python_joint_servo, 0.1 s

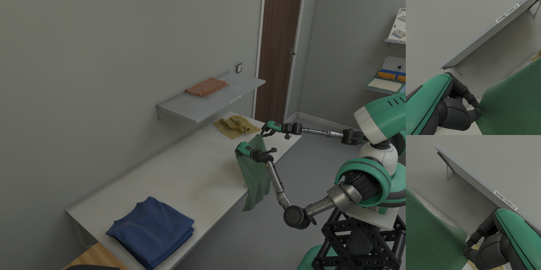R joints 51 40 -47 99 8 -41 50, 676 -142 203, 63 12 -77, 75 15 64, 0, tips 15 32 124, 17 47 124, 6 45 63, -10 43 56, -22 42 51. L joints 43 30 -35 99 9 -43 35, 675 120 204, 62 -14 -77, -75 17 -63, 0, tips 15 -41 124, 17 -56 126, 6 -45 63, -10 -43 56, -22 -42 51. Torso joints 261. Base. Camera -39 1282 1170, 55 -65 -53, -77 -64 -2
right.servo_j([0.891, 0.705, -0.822, 1.730, 0.142, -0.710, 0.872])
right.gripper.move(0.000)
right.move_thumb(0.015, 0.032, 0.124)
right.move_index(0.017, 0.047, 0.124)
right.move_middle(0.006, 0.045, 0.063)
right.move_ring(-0.010, 0.043, 0.056)
right.move_little(-0.022, 0.042, 0.051)
left.servo_j([0.751, 0.522, -0.607, 1.725, 0.159, -0.749, 0.615])
left.gripper.move(0.000)
left.move_thumb(0.015, -0.041, 0.124)
left.move_index(0.017, -0.056, 0.126)
left.move_middle(0.006, -0.045, 0.063)
left.move_ring(-0.010, -0.043, 0.056)
left.move_little(-0.022, -0.042, 0.051)
torso.move(0.261)
base.move(0.000, 0.000, 0.000)

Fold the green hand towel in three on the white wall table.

right.servo_j([0.891, 0.706, -0.822, 1.731, 0.142, -0.711, 0.871])
right.move_thumb(0.018, 0.058, 0.114)
right.move_index(0.023, 0.022, 0.111)
right.move_ring(-0.011, 0.043, 0.056)
left.servo_j([0.751, 0.522, -0.606, 1.726, 0.160, -0.749, 0.615])
left.move_thumb(0.018, -0.064, 0.113)
left.move_index(0.021, -0.030, 0.113)
left.move_ring(-0.010, -0.043, 0.055)
left.move_little(-0.021, -0.041, 0.051)
